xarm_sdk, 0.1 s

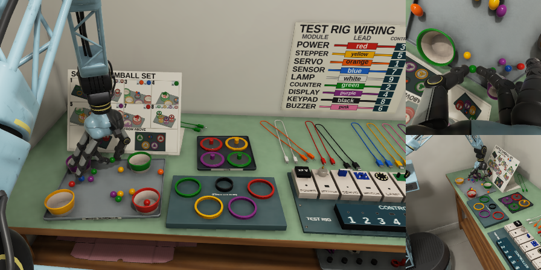R 735 126 65, 1 0 -100, -67 74 -1, 13, tips 0 -21 176, 30 115 165, 0 16 178, -30 115 166. Camera -47 -240 679, 84 7 -54, 9 -100 1
arm.set_servo_cartesian([734.7, 126.4, 65.2, -179.5, 0.2, -138.0])
arm.set_gripper_position(75)
arm.move_thumb(0.0, -20.8, 175.8)
arm.move_index(30.3, 114.6, 164.8)
arm.move_middle(0.0, 15.9, 178.0)
arm.move_ring(-30.3, 114.6, 165.5)

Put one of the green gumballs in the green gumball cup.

arm.set_servo_cartesian([745.8, 87.5, 79.3, -180.0, 0.1, -146.8])
arm.set_gripper_position(2)
arm.move_thumb(0.0, -12.1, 172.9)
arm.move_index(30.3, 106.6, 169.9)
arm.move_middle(0.0, 3.1, 173.2)
arm.move_ring(-30.3, 108.3, 169.9)
